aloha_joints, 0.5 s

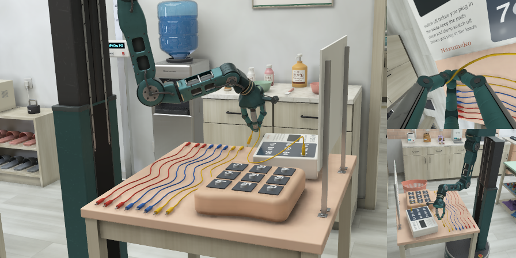R joints -28 2 104 28 -58 159, 410 266 108, 4 30 -95, -66 -71 -25, 0, tips 0 -6 154, 6 3 154, -6 3 155. Torso joints 794. Base. Camera 912 -1449 552, -39 89 -24, 92 39 -4
[-0.488, 0.043, 1.814, 0.484, -1.007, 2.783, 0.00, 0.000, -0.006, 0.154, 0.006, 0.003, 0.154, -0.006, 0.003, 0.155, 0.794, 0.000, 0.000, 0.000]

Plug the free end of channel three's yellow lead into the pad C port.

[-0.490, -0.064, 1.791, 0.446, -0.843, 2.806, 0.04, 0.000, 0.009, 0.146, -0.010, -0.005, 0.144, 0.012, -0.007, 0.144, 0.794, 0.000, 0.000, 0.000]
